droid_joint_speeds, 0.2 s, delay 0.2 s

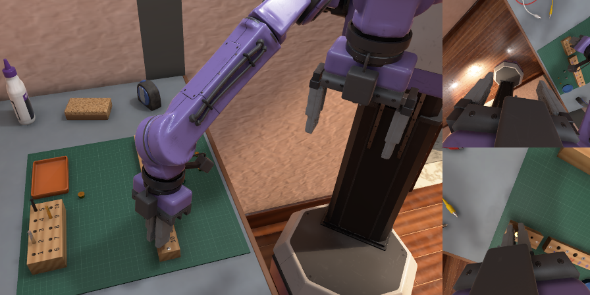R joints 114 -12 -27 64 52 -55 2, 664 -304 53, 18 -5 -98, -18 -98 1, 11. L joints 136 -14 39 48 16 -108 73, 547 -44 318, 0 0 -100, 0 -100 0, 94. Torso joints 761. Camera 1012 8 675, -66 -35 -67, -48 88 1

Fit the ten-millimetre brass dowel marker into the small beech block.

[0.00, 0.01, 0.01, 0.01, 0.01, 0.03, -0.02, 0.91, 0.00, 0.00, 0.00, -0.01, 0.00, 0.00, 0.00, 0.00, 0.000]
